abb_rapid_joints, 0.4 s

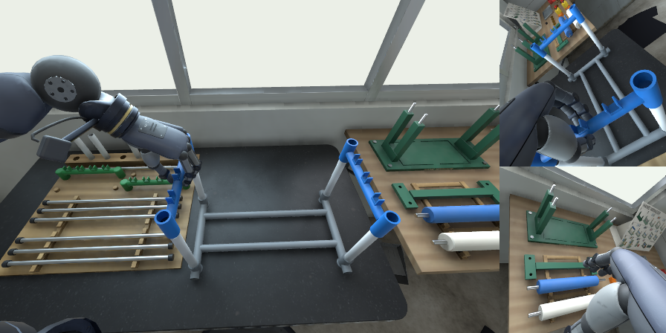R joints 96 97 -66 130 -103 95 -123, 381 -440 343, 0 0 -100, 88 -48 0, 96, tips 15 -12 123, 21 106 124, 4 106 125, -13 107 122, -28 104 102. L joints 94 71 -80 128 115 -66 -27, 377 179 272, 0 0 -100, -13 99 0, 14, tips 14 -32 124, 24 -61 125, 6 -61 125, -10 -42 56, -22 -42 51. Torso joints 641. Base. Head 6 49. Camera 128 8 610, 66 6 -75, 10 -100 0
T_ROB_R: MoveAbsJ [96.5,97.4,-65.6,129.7,-102.9,95.3,-123.5], vmax, fine, tool0;
T_ROB_R: g_MoveTo 96.0;
T_ROB_R: Set_thumb [14.9,-12.0,123.1];
T_ROB_R: Set_index [21.1,105.6,124.2];
T_ROB_R: Set_middle [4.0,106.3,125.3];
T_ROB_R: Set_ring [-12.5,106.7,121.6];
T_ROB_R: Set_little [-28.1,104.4,102.2];
T_ROB_L: MoveAbsJ [93.7,70.9,-80.5,127.5,114.9,-66.1,-27.0], vmax, fine, tool0;
T_ROB_L: g_MoveTo 14.2;
T_ROB_L: Set_thumb [14.4,-32.0,124.1];
T_ROB_L: Set_index [23.8,-61.1,124.9];
T_ROB_L: Set_middle [5.9,-61.2,124.9];
T_ROB_L: Set_ring [-9.9,-42.3,56.2];
T_ROB_L: Set_little [-21.8,-41.7,51.2];
Set_torso [641.3];
Set_base [0.0,0.0,0.0];
Set_head [5.6,48.8];

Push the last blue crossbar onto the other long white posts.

T_ROB_L: MoveAbsJ [93.4,71.1,-80.6,127.6,114.6,-65.9,-27.3], vmax, fine, tool0;
T_ROB_L: g_MoveTo 0.5;
T_ROB_L: Set_thumb [15.0,-45.0,120.1];
T_ROB_L: Set_index [22.9,-55.1,123.4];
T_ROB_L: Set_middle [5.6,-54.4,122.0];
T_ROB_L: Set_ring [-10.0,-42.1,56.2];
T_ROB_L: Set_little [-21.3,-41.3,51.5];
Set_head [5.7,48.7];
